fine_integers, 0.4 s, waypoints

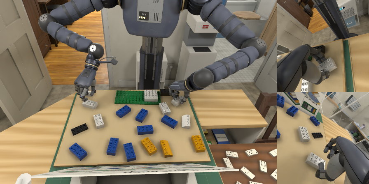R 477 -211 55, 20 -2 -98, 97 -13 20, 19, tips 17 23 106, 17 71 108, 6 43 75, -10 40 66, -21 39 60. L 367 199 36, 1 0 -100, 74 67 0, 25, tips 16 -26 124, 23 -67 125, 6 -66 125, -10 -40 62, -21 -39 56. Base. Camera 1032 123 618, -75 -14 -65, -20 98 2
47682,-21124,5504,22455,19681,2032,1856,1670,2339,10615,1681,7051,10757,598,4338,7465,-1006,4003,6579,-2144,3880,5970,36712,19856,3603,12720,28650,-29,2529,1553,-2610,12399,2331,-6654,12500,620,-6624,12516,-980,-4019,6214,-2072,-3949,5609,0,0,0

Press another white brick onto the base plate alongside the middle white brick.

47683,-21126,5505,22455,19681,2032,1877,1651,2395,10596,1670,7063,10761,596,4339,7477,-1052,4009,6588,-2100,3969,5960,37242,15510,7311,14179,27960,319,1059,1932,-6318,10828,2163,-4780,11828,515,-4737,11618,-980,-4019,5914,-2083,-3981,5324,-3,0,-2
